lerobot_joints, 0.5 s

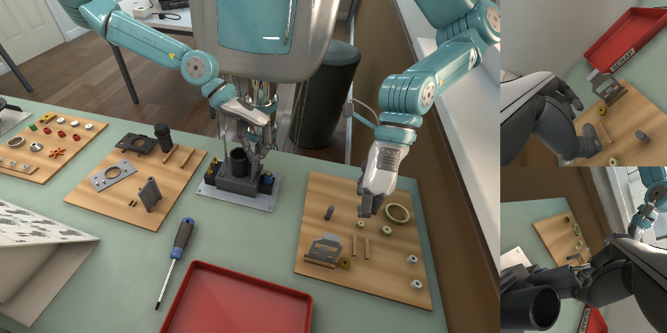R joints 70 19 -108 101 33 -26 8, 378 77 151, 37 16 -92, -11 99 13, 1, tips 15 39 124, 21 55 125, 4 54 125. L joints 15 54 -33 110 27 -57 42, 444 321 142, 0 0 -100, -100 0 0, 15, tips 18 -26 106, 17 -68 107, 6 -43 74. Torso joints 429. Base. Camera 781 182 567, -65 -18 -74, -28 96 1
{"right_j1.pos": 69.7, "right_j2.pos": 19.3, "right_j3.pos": -107.5, "right_j4.pos": 100.6, "right_j5.pos": 32.6, "right_j6.pos": -26.4, "right_j7.pos": 8.2, "right_grip.pos": 1, "right_thumb_x.pos": 14.9, "right_thumb_y.pos": 38.5, "right_thumb_z.pos": 124.2, "right_index_x.pos": 21.2, "right_index_y.pos": 55.2, "right_index_z.pos": 125.3, "right_middle_x.pos": 3.6, "right_middle_y.pos": 54.0, "right_middle_z.pos": 125.0, "left_j1.pos": 14.6, "left_j2.pos": 54.3, "left_j3.pos": -32.8, "left_j4.pos": 109.6, "left_j5.pos": 27.3, "left_j6.pos": -57.5, "left_j7.pos": 42.3, "left_grip.pos": 15, "left_thumb_x.pos": 17.5, "left_thumb_y.pos": -26.2, "left_thumb_z.pos": 106.0, "left_index_x.pos": 17.2, "left_index_y.pos": -68.0, "left_index_z.pos": 107.4, "left_middle_x.pos": 6.3, "left_middle_y.pos": -43.5, "left_middle_z.pos": 74.3, "t1.pos": 429.2, "forward.pos": 0.0, "left.pos": 0.0, "turn_left.pos": 0.0}

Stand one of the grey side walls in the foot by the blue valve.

{"right_j1.pos": 68.6, "right_j2.pos": 19.3, "right_j3.pos": -107.1, "right_j4.pos": 99.9, "right_j5.pos": 31.9, "right_j6.pos": -26.0, "right_j7.pos": 8.4, "right_grip.pos": 0, "right_thumb_x.pos": 13.6, "right_thumb_y.pos": 47.2, "right_thumb_z.pos": 121.2, "right_index_x.pos": 20.5, "right_index_y.pos": 50.7, "right_index_z.pos": 123.1, "right_middle_x.pos": 4.0, "right_middle_y.pos": 49.6, "right_middle_z.pos": 123.0, "left_j1.pos": 14.5, "left_j2.pos": 54.3, "left_j3.pos": -32.8, "left_j4.pos": 109.6, "left_j5.pos": 27.3, "left_j6.pos": -57.4, "left_j7.pos": 42.3, "left_grip.pos": 15, "left_thumb_x.pos": 17.6, "left_thumb_y.pos": -26.1, "left_thumb_z.pos": 106.0, "left_index_x.pos": 17.2, "left_index_y.pos": -67.5, "left_index_z.pos": 107.4, "left_middle_x.pos": 6.3, "left_middle_y.pos": -43.5, "left_middle_z.pos": 74.8, "t1.pos": 429.3, "forward.pos": 0.0, "left.pos": 0.1, "turn_left.pos": 0.0}
